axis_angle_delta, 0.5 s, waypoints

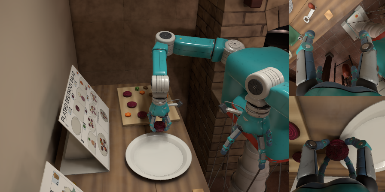R 436 -138 60, -1 0 -100, 79 62 -1, 53, tips 0 -33 123, 35 0 123, 0 33 123, -33 0 123. L 299 274 278, 0 0 -100, 0 -100 0, 126, tips 0 73 123, 73 0 123, 0 -73 123, -73 0 123. Base. Camera 730 781 835, -20 -82 -54, -97 24 0

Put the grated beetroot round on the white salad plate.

right position: 3.3 10.9 -0.3; rotation: 0.51 -0.85 0.11 0.3; gripper: 3.9; thumb: 0.0 0.5 -0.1; index: -0.6 0.0 -0.2; middle: 0.0 -0.6 -0.1; ring: 0.6 0.0 -0.1
left position: 0.0 0.0 0.0
base: 0.0 0.0 0.0
